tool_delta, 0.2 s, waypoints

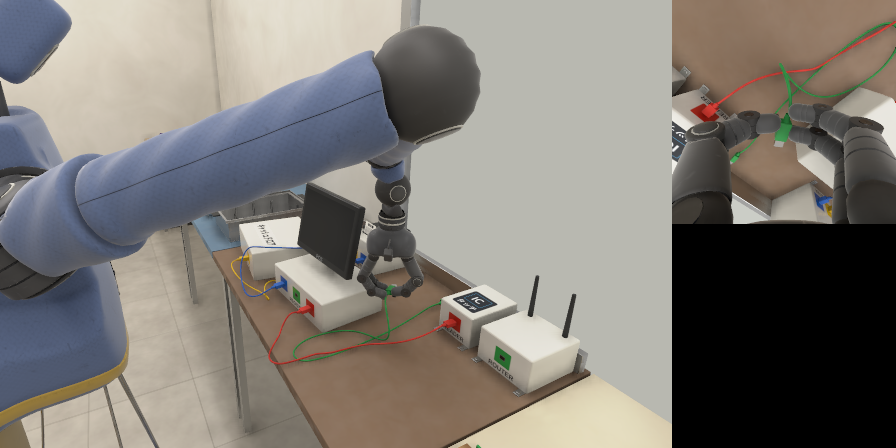R 125 538 896, 2 100 1, -97 1 26, 7, tips 0 -15 158, 15 14 160, -15 16 160. Base. Camera 658, 0 37 93, 100 0 0

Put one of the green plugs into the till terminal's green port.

R545550499499501500493t500507496i500493496m500493497 B500500500
